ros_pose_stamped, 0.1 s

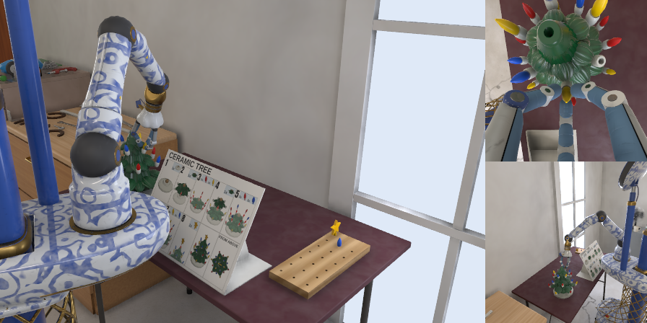R 274 503 964, -17 29 -94, 95 -19 -23, 14, tips 0 -16 147, 13 8 147, -12 7 147. Base. Camera -26 -1046 1514, 38 85 -37, 92 -40 1
pose: {position: {x: 0.2743, y: 0.5034, z: 0.9642}, orientation: {x: -0.771, y: -0.614, z: -0.026, w: 0.170}}
gripper: {position: 0.0140}
thumb: {thumb_x: 0.0000, thumb_y: -0.0156, thumb_z: 0.1465}
index: {index_x: 0.0134, index_y: 0.0076, index_z: 0.1466}
middle: {middle_x: -0.0123, middle_y: 0.0068, middle_z: 0.1469}
base: {forward: 0.0000, left: 0.0000, turn_left: 0.000}

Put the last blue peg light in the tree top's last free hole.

pose: {position: {x: 0.2757, y: 0.5012, z: 0.9721}, orientation: {x: -0.771, y: -0.614, z: -0.026, w: 0.170}}
gripper: {position: 0.0297}
thumb: {thumb_x: 0.0000, thumb_y: -0.0232, thumb_z: 0.1468}
index: {index_x: 0.0202, index_y: 0.0115, index_z: 0.1469}
middle: {middle_x: -0.0200, middle_y: 0.0115, middle_z: 0.1469}
base: {forward: 0.0001, left: 0.0000, turn_left: 0.000}
